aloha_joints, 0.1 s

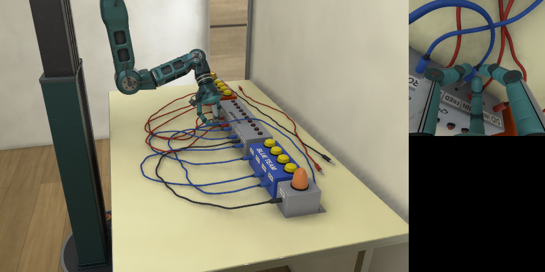R joints -6 -3 112 -41 -95 -100, 398 -37 818, 14 1 -99, -19 98 -2, 13, tips 0 -18 153, 11 6 153, -12 7 152. Torso joints 704. Base. Camera 123 -1321 1417, 17 88 -45, 98 -19 -1
[-0.112, -0.053, 1.947, -0.708, -1.663, -1.752, 0.09, 0.000, -0.018, 0.153, 0.011, 0.006, 0.153, -0.012, 0.007, 0.152, 0.704, 0.000, 0.000, 0.000]

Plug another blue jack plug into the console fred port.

[-0.114, -0.037, 1.933, -0.707, -1.687, -1.758, 0.00, 0.000, -0.006, 0.148, -0.003, -0.002, 0.144, 0.001, 0.000, 0.145, 0.704, 0.000, 0.000, 0.000]
